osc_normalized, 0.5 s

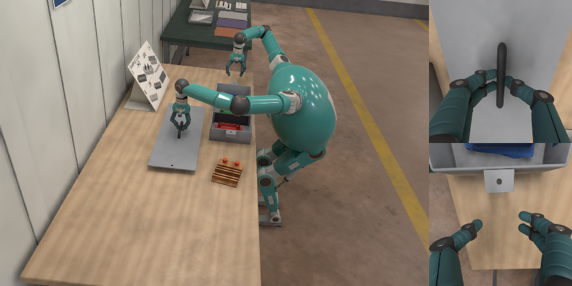R 364 -275 116, 0 0 -100, 100 2 0, 60, tips 0 -39 145, 12 38 146, -12 38 146. L 625 328 62, 0 0 -100, 100 0 0, 7, tips 0 13 144, 12 -12 146, -12 -11 146. Base. Camera 417 1869 1087, 1 -81 -58, -99 -8 8

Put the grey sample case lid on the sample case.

[0.000, 0.000, 0.000, 0.000, 0.000, 0.000, 0.04, 0.000, 0.000, 0.000, 0.000, 0.000, 0.000, 0.000, 0.000, 0.000, 0.001, 0.000, 0.219, 0.000, 0.000, 0.000, 1.00, 0.000, 0.000, 0.000, 0.000, 0.000, 0.000, 0.000, 0.000, 0.000, 0.000, 0.000, 0.000]
